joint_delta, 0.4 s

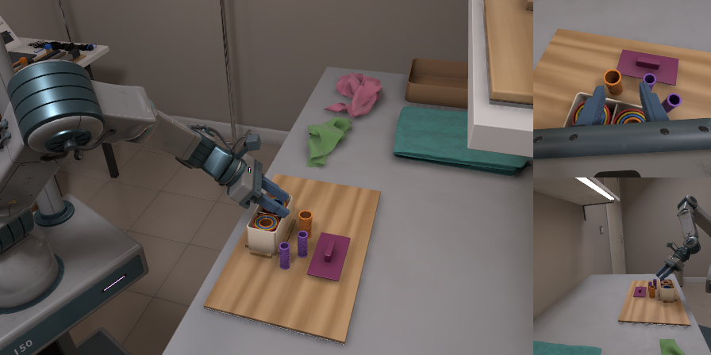R joints -9 41 66 128 -121 52 -63, 368 446 117, 58 48 -66, 64 -76 0, 44. Torso joints 480. Camera 877 -156 761, -55 60 -59, 76 65 -4

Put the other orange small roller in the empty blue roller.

R440555464414493533485500
